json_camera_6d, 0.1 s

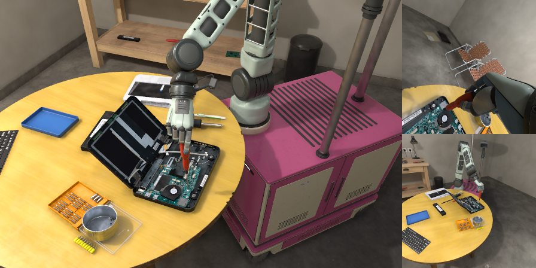R -40 25 853, -6 81 58, 0 58 -82, 3, tips 14 33 104, 16 62 108, 5 34 54, -8 32 49, -18 32 45. Camera 1523, 0 -75 -66
{"arm": {"position": [-0.040, 0.025, 0.853], "rotation": [0.998, 0.051, 0.040, 0.003, 0.579, -0.815], "gripper": 0.003, "thumb": [0.014, 0.033, 0.104], "index": [0.016, 0.062, 0.108], "middle": [0.005, 0.034, 0.054], "ring": [-0.008, 0.032, 0.049], "little": [-0.018, 0.032, 0.045]}}

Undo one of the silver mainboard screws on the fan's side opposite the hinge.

{"arm": {"position": [-0.042, 0.026, 0.852], "rotation": [0.978, -0.083, 0.192, 0.205, 0.566, -0.799], "gripper": 0.000, "thumb": [0.015, 0.045, 0.099], "index": [0.016, 0.048, 0.105], "middle": [0.005, 0.034, 0.054], "ring": [-0.008, 0.032, 0.050], "little": [-0.017, 0.032, 0.045]}}
